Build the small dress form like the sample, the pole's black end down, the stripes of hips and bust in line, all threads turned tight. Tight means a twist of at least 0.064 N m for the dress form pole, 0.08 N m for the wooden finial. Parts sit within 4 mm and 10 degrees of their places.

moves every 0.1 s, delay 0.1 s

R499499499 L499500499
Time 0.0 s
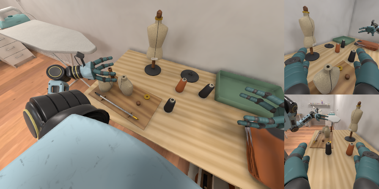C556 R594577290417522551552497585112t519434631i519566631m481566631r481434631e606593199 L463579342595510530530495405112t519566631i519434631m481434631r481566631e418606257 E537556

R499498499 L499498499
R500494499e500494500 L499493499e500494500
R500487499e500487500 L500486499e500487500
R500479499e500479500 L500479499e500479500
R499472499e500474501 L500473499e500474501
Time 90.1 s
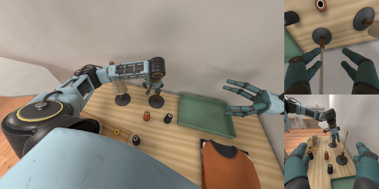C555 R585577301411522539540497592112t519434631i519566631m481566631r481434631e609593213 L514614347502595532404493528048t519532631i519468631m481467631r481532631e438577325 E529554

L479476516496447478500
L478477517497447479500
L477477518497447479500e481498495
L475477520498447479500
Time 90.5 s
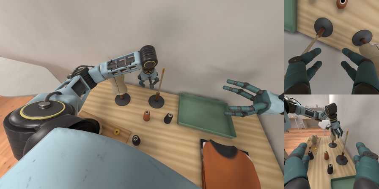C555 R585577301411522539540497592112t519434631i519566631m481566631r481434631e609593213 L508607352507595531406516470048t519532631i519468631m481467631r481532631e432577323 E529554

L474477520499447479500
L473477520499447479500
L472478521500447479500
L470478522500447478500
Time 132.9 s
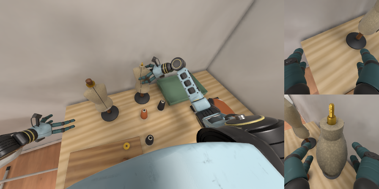C555 R505610366419554522526499596093t519446632i519555632m481555632r481445632e578606288 L384636295514571570598500481112t519573627i519427627m481427627r481573627e377541205 E481555

R557467475500498499500t500511497i500489498m500489498r500511499
R554475466499496498500t500512489i500489491m500488491r500512492
R539494453499493495500t500517482i500486485m500485485r500514486e526499470
R521513444498490493500t500514484i500484483m500485483r500516483
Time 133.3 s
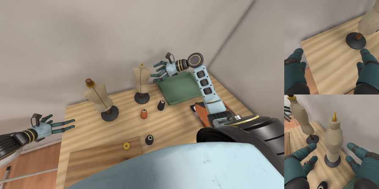C555 R523601357419556520524499597059t519464621i519539624m481539624r481461625e591603281 L383636295514571570598500481112t519573627i519427627m481427627r481573627e377540205 E481555

R504528438498487491500t500510490i500487487m500488487r500513486
R492535437498484490500t500504496i500494494m500495494r500506493
R481536439498481488500i500497496m500497496r500503496
R474535442498479487500t500501499i500498499m500498499r500501499
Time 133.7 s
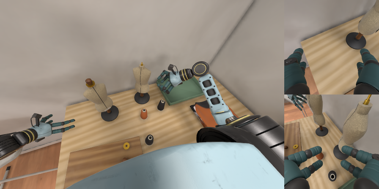C555 R524609340423563510512499599038t519473611i519528613m481528613r481472613e594605272 L383636295514571570598500481112t519573627i519427627m481427627r481573627e377540205 E481555

R468532446499478486500t500503498i500495498m500494498r500505498
R464530450500478485500t500501499i500498499m500498499r500502499
R462527455501477485500t500499500i500501499m500501499r500500499
R462526458502477485500i500502500m500502500
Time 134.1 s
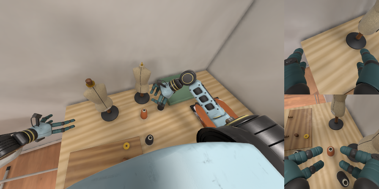C555 R514619323434574493488499599033t519475610i519525611m481524611r481475611e595605270 L383636295514571570598500481112t519573627i519427627m481427627r481573627e377540205 E481555

R462525461503477485500t500499501
R462524462504478486500e471509524
R463524463505478486500
R463524464506478487500
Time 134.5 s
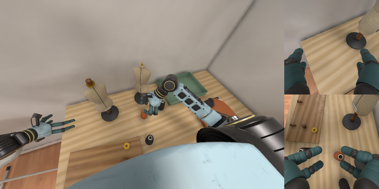C555 R502628310450584481464500593036t519474611i519526611m481526611r481474611e590606278 L384636295514571570598500481112t519573627i519427627m481427627r481573627e377540205 E481555

R464525464507478487500
R466525465508478488500
R468526465509478488500
R470527464509478489500
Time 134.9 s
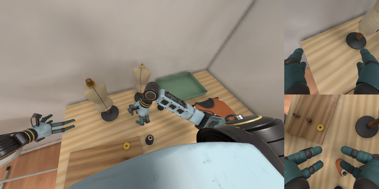C555 R490637297470593478441500580036t519474611i519526611m481526611r481474611e575610285 L384636295514571570598500481112t519573627i519427627m481427627r481573627e377540205 E481555

R472529464510478489500
R474530463510478490500
R477532462511478490500
R479534460512479491500
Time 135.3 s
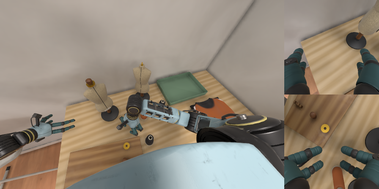C555 R481647286487598483423500563036t519474611i519526611m481526611r481474611e563611286 L384636295514571570598500481112t519573627i519427627m481427627r481573627e377540205 E481555

R483536459512479492500
R486538458512479493500
R490534463511481495500
R494528469509485496500
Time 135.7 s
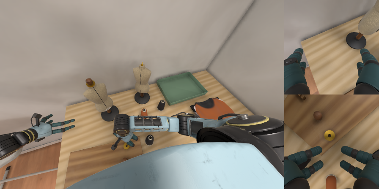C555 R476659273498600495410501544036t519474611i519526611m481526611r481474611e553613284 L384636295514571570598500481112t519573627i519427627m481427627r481573627e377540205 E481555

R498518480506490498500
hold
hold
hold
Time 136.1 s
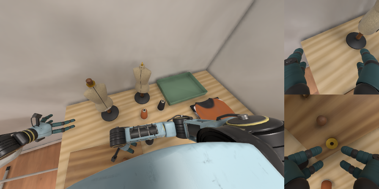C555 R476664269500600500407500536036t519474611i519526611m481526611r481474611e551614282 L384636295514571570598500481112t519573627i519427627m481427627r481573627e377540205 E481555

hold
R501512500
R500524501500501501500
R500535501
R501537500
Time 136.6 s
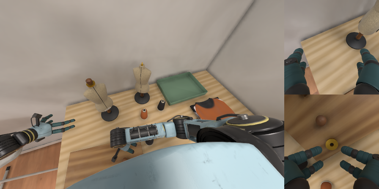C555 R475667269500600500407500536036t519474611i519526611m481526611r481474611e551614282 L384636295514571570598500481112t519573627i519427627m481427627r481573627e377540205 E481555

R501531500
R502523499
R501516499
R501513499
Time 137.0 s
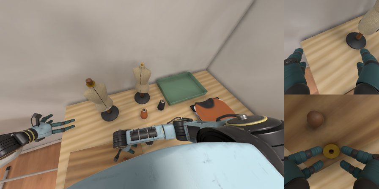C555 R475677269500600500407500537036t519474611i519526611m481526611r481474611e551615280 L384636295514571570598500481112t519573627i519427627m481427627r481573627e377540205 E481555

R501512500
R501511500
R501508500
R501504499500500500500
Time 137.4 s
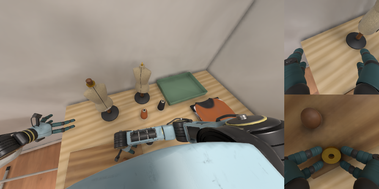C555 R475682269500600500407500537036t519474611i519526611m481526611r481474611e551615279 L384636295514571570598500481112t519573627i519427627m481427627r481573627e377540205 E481555

hold
hold
Rt500503499i500497499m500497499r500504499
hold
Rt500503499i500497499m500497499
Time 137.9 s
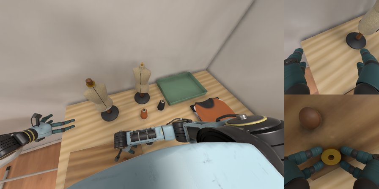C555 R475682269500600500407500537033t519476610i519525610m481525610r481476610e550615279 L384636295514571570598500481112t519573627i519427627m481427627r481573627e377540205 E481555

Rt500505499i500497499m500496499r500506499
R502501500t500505500i500494500m500495500
Rt500505500i500495500m500495500r500505500
Rt500501500i500495500m500500499r500499500
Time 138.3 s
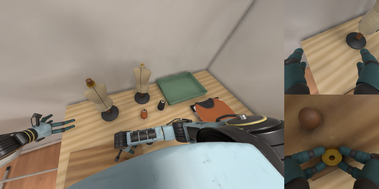C555 R475682269500600500407500537024t519481609i519521610m481521609r481480609e550615279 L384636295514571570598500481112t519573627i519427627m481427627r481573627e377540206 E481555

Rt500501499i500498499m500498499r500502499
Rt500503497i500495496m500494496r500506496
Rt500506496i500493495m500491495r500509495
Ri500493495
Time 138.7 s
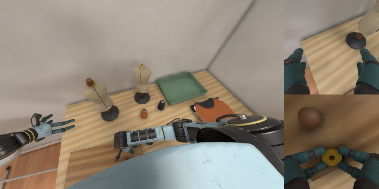C555 R475683269500600500407500537021t519482608i519519608m481520608r481482608e550615279 L384636295514571570598500481112t519573627i519427627m481427627r481573627e377540205 E481555

R501499500t500504498i500493496
R501498500
R501497500
R501497499i500494497m500494497
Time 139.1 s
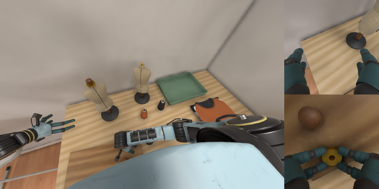C555 R475682269500600500407500537019t519483607i519518608m481518608r481483608e550615279 L384636295514571570598500481112t519573627i519427627m481427627r481573627e377540205 E481555

R501497499
R501496499
R501492500
R501487500
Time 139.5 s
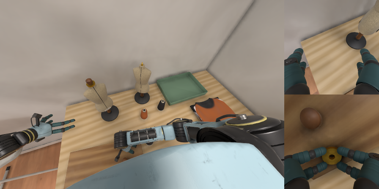C555 R475681269500600500407500537019t519483607i519518608m481518608r481483608e551615279 L384636295514571570598500481112t519573627i519427627m481427627r481573627e377540205 E481555

R501483500
R501481499
R501486499
hold
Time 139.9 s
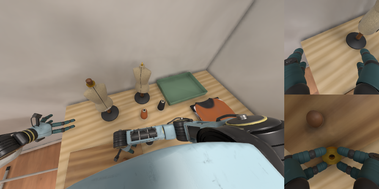C555 R475676269500600500407500537019t519483607i519518608m481518608r481483608e551615280 L384636295514571570598500481112t519573627i519427627m481427627r481573627e377540205 E481555

hold
hold
hold
R503489509
R505479519
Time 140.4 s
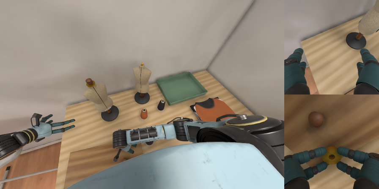C555 R475675269500600500407500537019t519483607i519518608m481518608r481483608e551615280 L384636295514571570598500481112t519573627i519427627m481427627r481573627e377540205 E481555

R507465533
R509457542
R510451547
R511448549
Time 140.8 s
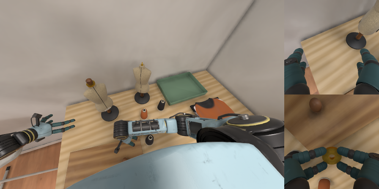C555 R477663281499600500407500537019t519483607i519518608m481518608r481483608e554612286 L384636295514571570598500481112t519573627i519427627m481427627r481573627e377540205 E481555

R510446549e504482529
R511445548e503479531
R511445547e503471538
R511445547e505462545
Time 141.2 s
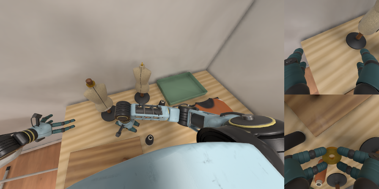C555 R480646297499600500407499537019t519483607i519518608m481518608r481483608e556606296 L384636295514571570598500481112t519573627i519427627m481427627r481573627e377541205 E481555

R511445547e507452549
R512444547e509445548
R512444547e510441544
R513444546e511438538
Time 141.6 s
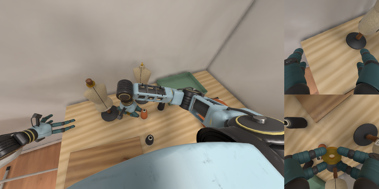C555 R483628312499600500407499537019t519483607i519518608m481518608r481483608e559590311 L384636295514571570598500481112t519573627i519427627m481427627r481573627e377541205 E481555

R513444546e511436532
R513443546e512437525
R514444547e508444518
R514445548e507448513
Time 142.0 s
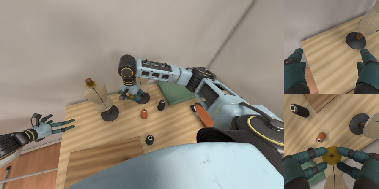C555 R487611327500600500407500537019t519483607i519518608m481518608r481483608e562570320 L384636295514571570598500481112t519573627i519427627m481427627r481573627e377540205 E481555

R515446548e502456509
R516447549e503457506
R517449550e500460504
R519453553e496466504
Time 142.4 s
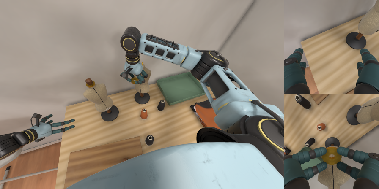C555 R491594343500600499407500537019t519483607i519518608m481518608r481483608e564556322 L384636295514571570598500481112t519573627i519427627m481427627r481573627e377540205 E481555

R521462556e494472501
R523472557
R522489551
R519502540
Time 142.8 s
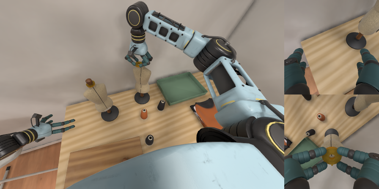C555 R497584359499600499407500537019t519483607i519518608m481518608r481483608e562549323 L384636295514571570598500481112t519573627i519427627m481427627r481573627e377541205 E481555

R514508525
hold
hold
hold
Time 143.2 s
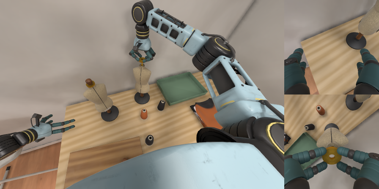C555 R500585367500600500407500537019t519483607i519518608m481518608r481483608e561548323 L384636295514571570598500481112t519573627i519427627m481427627r481573627e377540205 E481555

hold
R500504499501499499500t500503500r500507496
R500508500
R500510500
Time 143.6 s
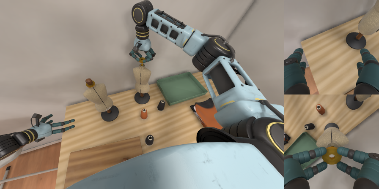C555 R500586367500600500407500536019t519483608i519518608m481518608r481483608e561548323 L384636295514571570598500481112t519573627i519427627m481427627r481573627e377541205 E481555

R500511499
R501510499
R501510499
R502510499
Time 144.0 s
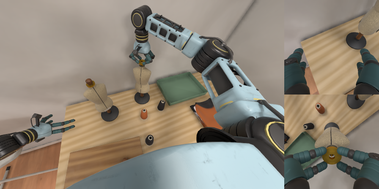C555 R500590368501600501407500536019t519483609i519518608m481518608r481483608e561550323 L384636295514571570598500481112t519573627i519427627m481427627r481573627e377540205 E481555

R502510499
R502510499
R501509499
R501506499
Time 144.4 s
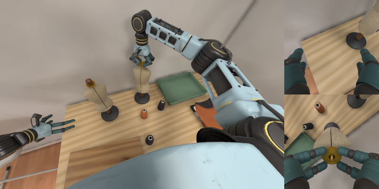C555 R500593368501600501407500536019t519483609i519518608m481518608r481483608e561552323 L384636295514571570598500481112t519573627i519427627m481427627r481573627e377540205 E481555

hold
hold
Rt500503498m500495498r500507495
hold
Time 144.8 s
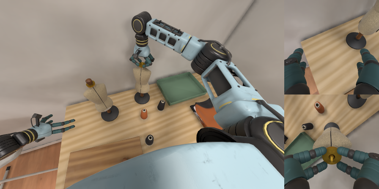C555 R500594368501600501407500536019t519483608i519518608m481518608r481483608e561552323 L384636295514571570598500481112t519573627i519427627m481427627r481573627e377541205 E481555

hold
Rt500501501i500496500m500497501r500505498
R502502499t500491513i500506512m500507513r500495512
Rt500475522i500526523m500527523r500474523
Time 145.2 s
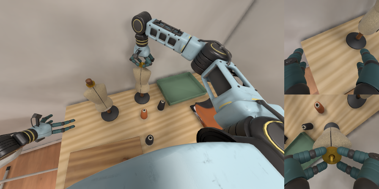C555 R500594368500600501407500536021t519481612i519518610m481519611r481483610e561552323 L384636295514571570598500481112t519573627i519427627m481427627r481573627e377541205 E481555

Rt500458520i500541522m500540521r500459522
Rt500463510i500537513m500536512r500461513
Ri500523503
Ri500511499
